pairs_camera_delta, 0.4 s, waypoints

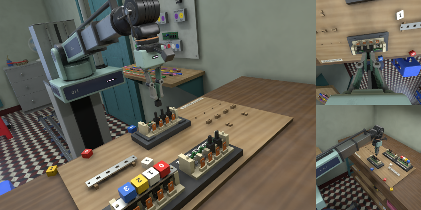R -4 -34 610, 16 91 38, -82 34 -46, 7. Base. Camera 352, -15 -91 -38

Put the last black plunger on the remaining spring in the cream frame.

position x=-26 y=+48 z=+1 rotation rx=-0.8 ry=-4.6 rz=-2.0 grip=-7 | base forward=+0 left=+0 turn_left=+0.0
